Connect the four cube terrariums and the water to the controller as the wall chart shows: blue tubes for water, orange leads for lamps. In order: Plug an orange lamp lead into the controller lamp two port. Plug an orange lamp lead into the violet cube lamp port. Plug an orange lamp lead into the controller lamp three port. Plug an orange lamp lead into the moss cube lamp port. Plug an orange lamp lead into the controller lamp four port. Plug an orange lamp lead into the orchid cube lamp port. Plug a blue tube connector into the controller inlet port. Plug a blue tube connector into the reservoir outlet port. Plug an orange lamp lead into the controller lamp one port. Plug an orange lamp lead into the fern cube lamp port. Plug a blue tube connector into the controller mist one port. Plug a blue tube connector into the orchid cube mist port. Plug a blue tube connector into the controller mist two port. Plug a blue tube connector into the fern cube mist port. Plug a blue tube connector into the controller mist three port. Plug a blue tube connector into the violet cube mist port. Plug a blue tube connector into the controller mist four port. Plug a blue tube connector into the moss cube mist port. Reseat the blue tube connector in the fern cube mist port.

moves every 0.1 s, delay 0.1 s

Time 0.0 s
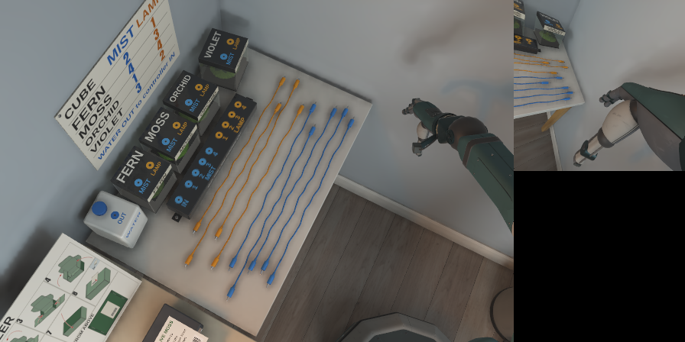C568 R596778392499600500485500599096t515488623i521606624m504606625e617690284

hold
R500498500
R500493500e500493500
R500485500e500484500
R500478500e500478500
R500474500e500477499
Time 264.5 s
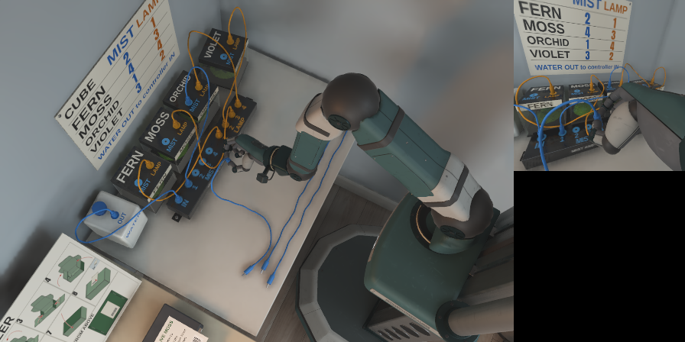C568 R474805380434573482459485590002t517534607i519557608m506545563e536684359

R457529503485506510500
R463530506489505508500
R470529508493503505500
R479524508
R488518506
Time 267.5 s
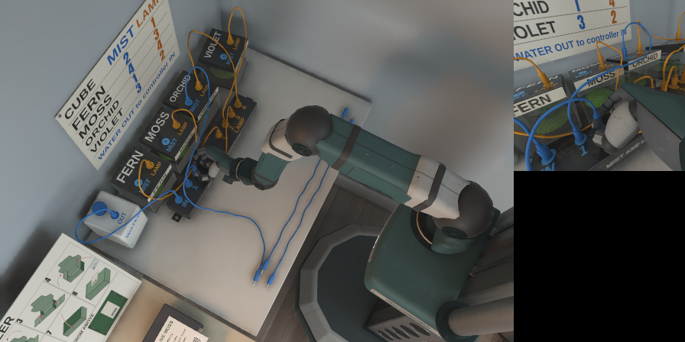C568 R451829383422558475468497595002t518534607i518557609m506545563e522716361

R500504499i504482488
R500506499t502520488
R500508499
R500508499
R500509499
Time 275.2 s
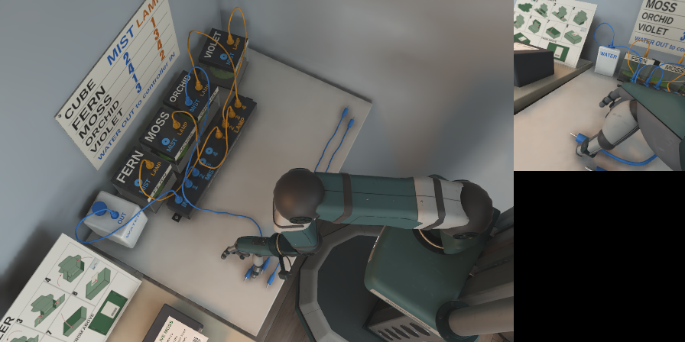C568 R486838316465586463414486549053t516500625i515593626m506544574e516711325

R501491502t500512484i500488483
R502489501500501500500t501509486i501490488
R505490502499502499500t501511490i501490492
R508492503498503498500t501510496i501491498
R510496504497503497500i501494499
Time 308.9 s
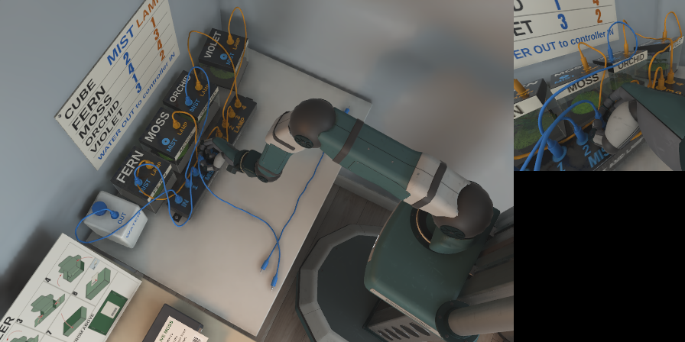C568 R455830391421558479474500597001t518534606i519557608m507544572e524717365

Rm500500497
R501499500m500500497
R501495500
R501489500m500500497
R500482500
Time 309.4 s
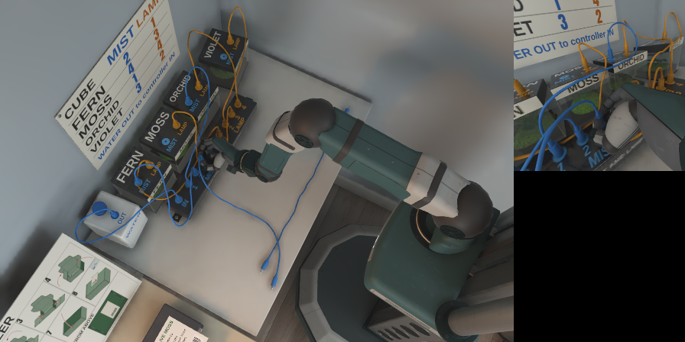C568 R455829391421558479474500597001t517535606i518557609m507544567e524716365

R502481501t502516491m500500497
R504486507499502501500
R507492513499503502500
R508497515500504502500i504483490m500501498
R508500514500503502500
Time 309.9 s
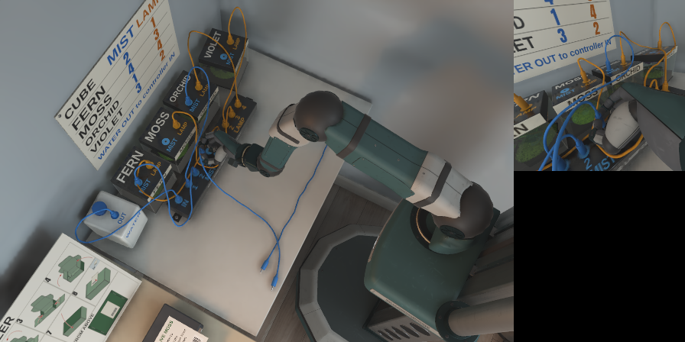C568 R456822394420556481477500597000t517535606i518556609m507544564e526710366

R506501511500503502500
R505501507
R503501504500501501500
hold
R501500502
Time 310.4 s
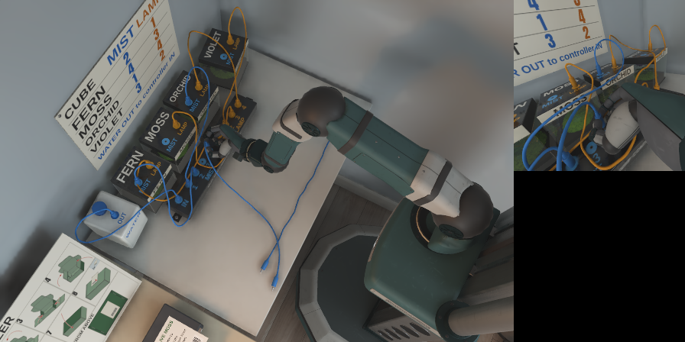C568 R459822399417554484481499598001t517535606i518556609m507545562e528711368

hold
hold
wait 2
R498501496500500502500
R495502493500499503500
R493503489500499505500
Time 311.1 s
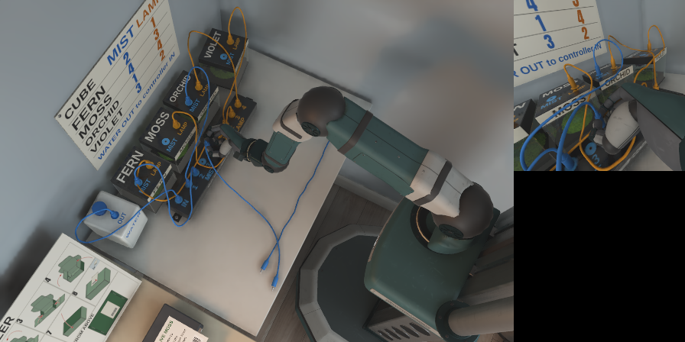C568 R459822399417553485481499598001t517535606i518556609m507545562e527711369

R492504487501498506500
R493505486501498507500
R493505487500498506500
R495506491500499504500
R498507496
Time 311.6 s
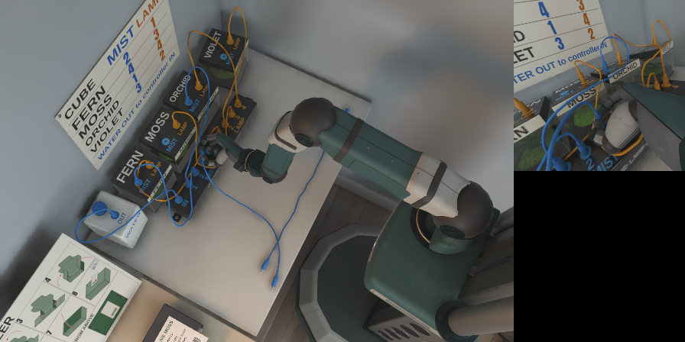C568 R455824393412545482479496598001t517535606i518556609m507545562e524718366

R500507499500500501500
R500505500
R500505499
R500504500
R500505500
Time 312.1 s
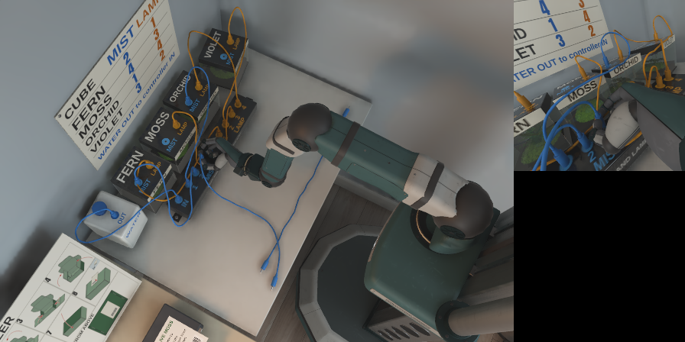C568 R454827391411543482478496597001t517535606i518556609m507545562e523722365

R500506500
hold
hold
hold
hold
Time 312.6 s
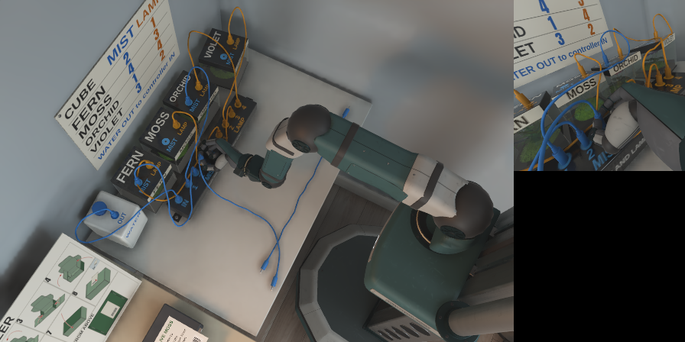C568 R454828391411543482478496597001t518535606i518556609m507545562e523723365

hold
R500504500t502518490i504482487
R500507500i504481487
R500508500
R500508500
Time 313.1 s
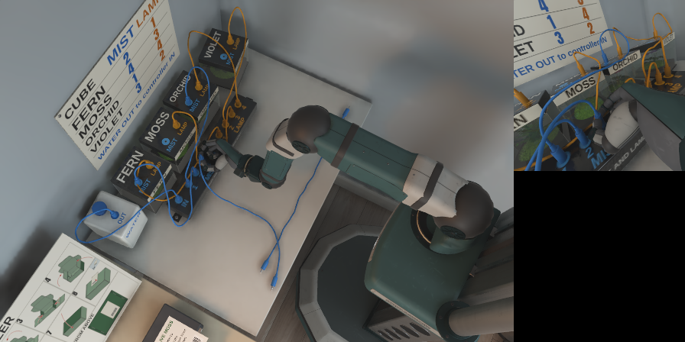C568 R454829391411543482478496597000t518535606i519556609m507545562e523724365

R501508500
R501509499
R500510499
R500511499
R501509499
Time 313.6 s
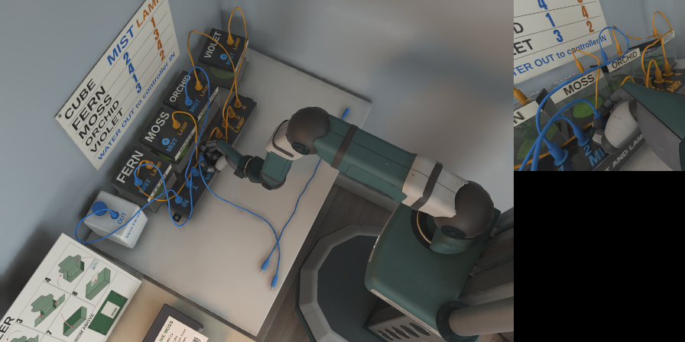C568 R454831391411542482478495597000t519535606i519556609m507545562e523726365

R501509499
hold
hold
hold
R501501499t500516492i503484489m500500501
R501494499t499506498i501495495m500499505
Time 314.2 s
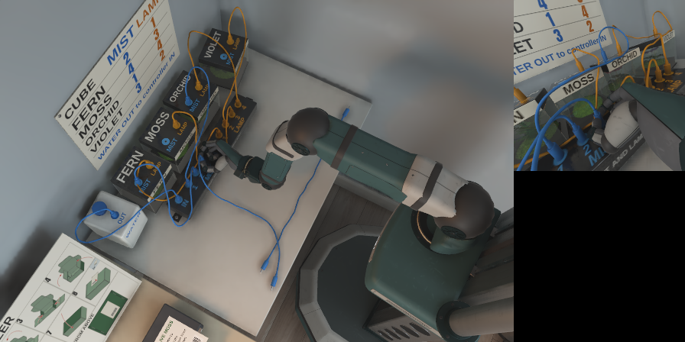C568 R454831391411542482478495597000t519535606i519556608m507545562e523727366

R501494499t499496499i499507498m500499509
Rt499492501i498512499m499501508
Rt500491501i498512499m499500506
Rt499493501i498510500m500500502
Rt500497500i499506500m500500502
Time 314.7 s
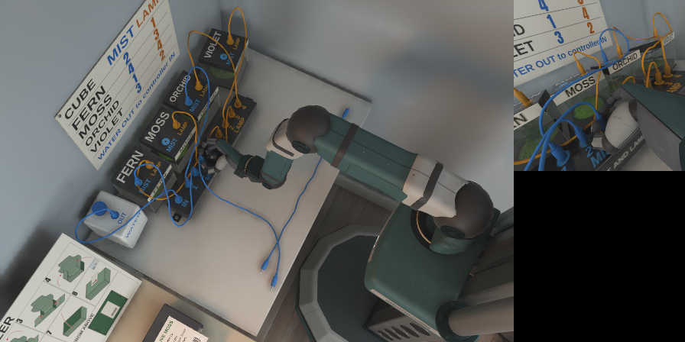C568 R455829391411543482478496597014t517527607i517568607m506544572e523724365

Rm500500502
hold
R500500500i500500501
Ri500499500
Ri500498500
R502499500t500502500i500496500
R512494502500501500500t500503499i501497499m500500499
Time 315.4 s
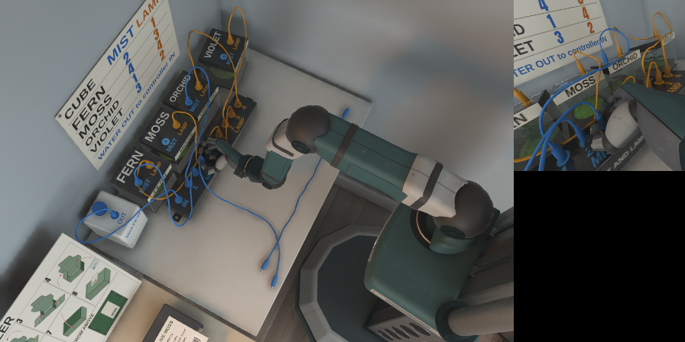C568 R455829391411543482478496597017t517525606i517570608m506544574e523724365

R524489504500503500500t500502500i500497500m500499500
R535483506500504500500t500504498i501495498m500500499
R542479505500505500500t500500501i500499501m500500501
R545476502500505501500t500502499i501496499m500500499
R544475496500504500500t500498501i500501501m500500501
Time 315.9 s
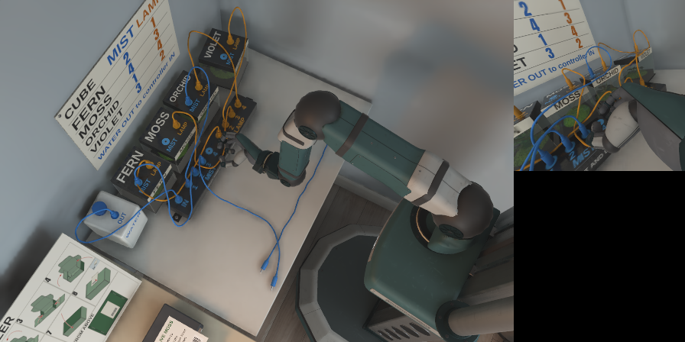C568 R471821394411543488485496599011t517529606i518566607m506544574e527716369

R537475483501501498500
R529476470502497495500
R522479459502493492500
R518482454503490490500
R515484452503489489500
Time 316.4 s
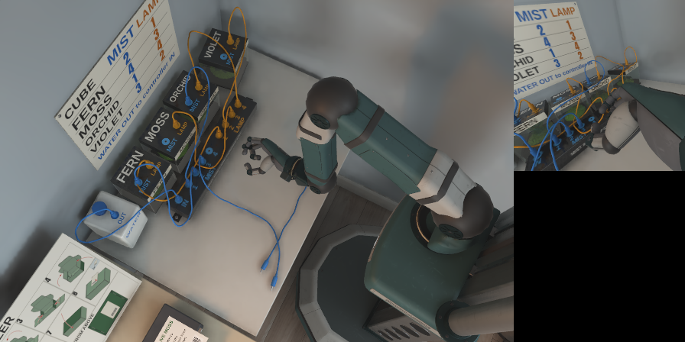C568 R488809381415551486480494598012t517527606i518566608m506544574e531701368

R514485452503487489500
R510488452504486489500
R506492452504485489500
R498499453504484489500
R494506454504483489500
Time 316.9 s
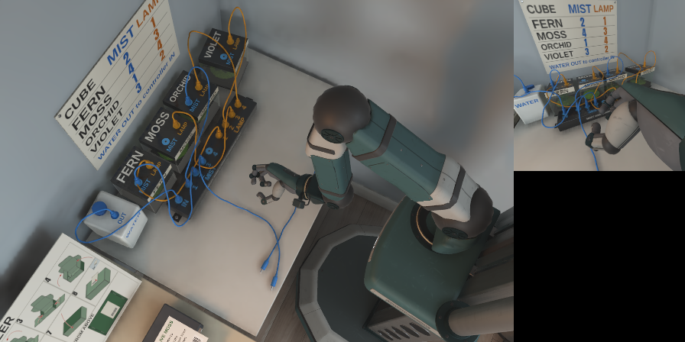C568 R495804357432568472457493590012t517527606i518566608m506544574e532686354

R496514453505482490500
R502518452505482490500
R508521451505482490500
R512522450505481491500
R518525451505481492500
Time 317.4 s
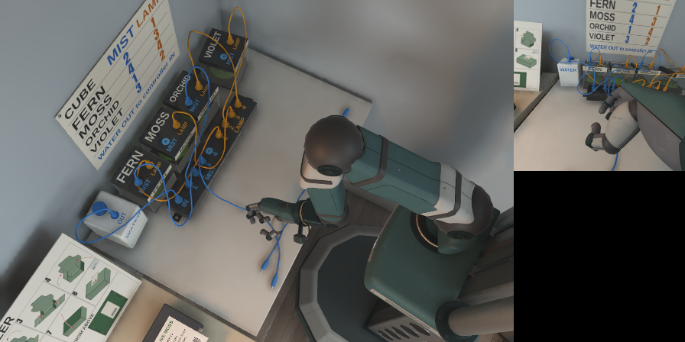C568 R498813333456582462430496571012t517527606i518566608m506544574e528686339

R524528455505482492500
R529533467504486494500
R530534479503491496500
R520529489501495498500
R507521495
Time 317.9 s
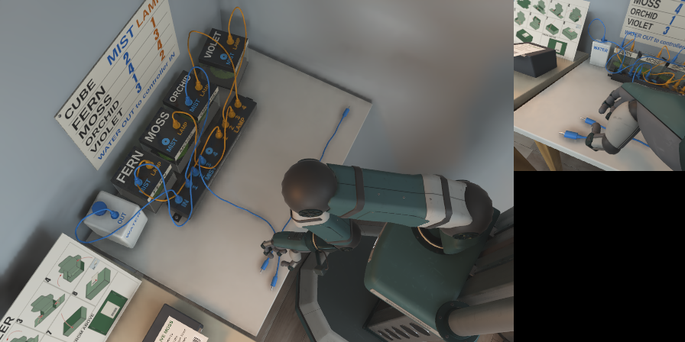C568 R512829316475588460414499551012t517527606i518566608m506544574e519701325

R501512498
R500506500
hold
hold
hold
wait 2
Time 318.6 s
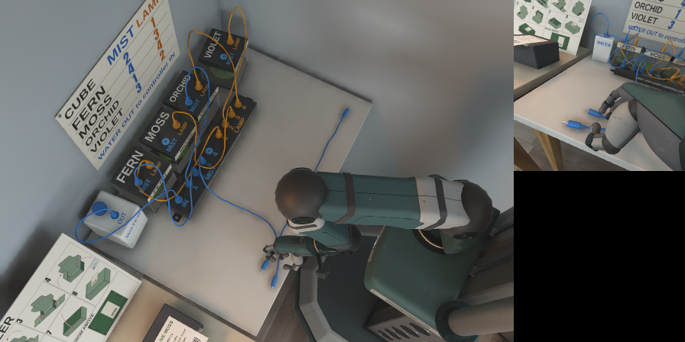C568 R513834316476588460414499551012t517527606i518566608m506544574e516709324

R498502494500498500500t500501500i500499500
R495506488500496500500t500504499i500496499m500500498
R494510482500495500500t500502499i500498499m500500499
R493513481500494500500t500505498i500496498m500500498
R495516485500495500500t500500501i500501501m500500501
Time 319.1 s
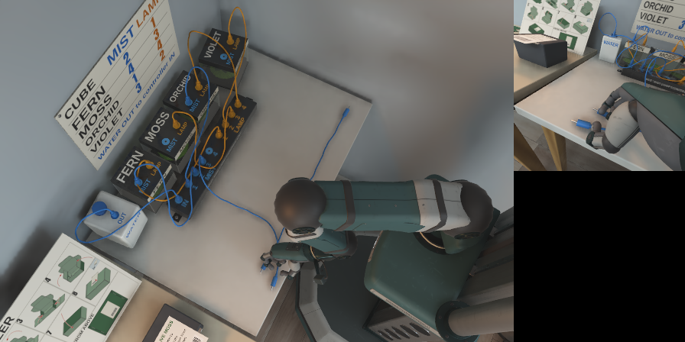C568 R511837310478588458411499545009t517530605i518564607m506544573e516710320

R497517491t500499501
R499514496
R500510499
R500505500500500500500
hold
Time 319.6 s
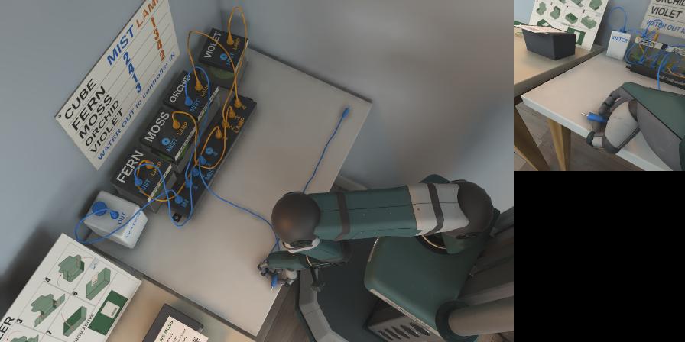C568 R510844307479588457409499542009t518530606i518565608m506543574e515717316

hold
hold
Rt500504501i500495500
hold
Rt500504500i500495500
Ri501495500
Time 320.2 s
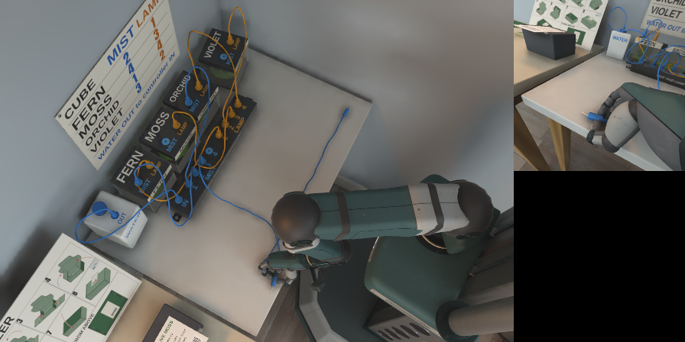C568 R510844307480588457409499542005t518533606i518561608m506543574e515718316

Rt499502500i500495500
Rt499497500i500499500
Rt500503498i501496497m500500499
Rt501510495i502491494m500500497
Rt502514493i503487492
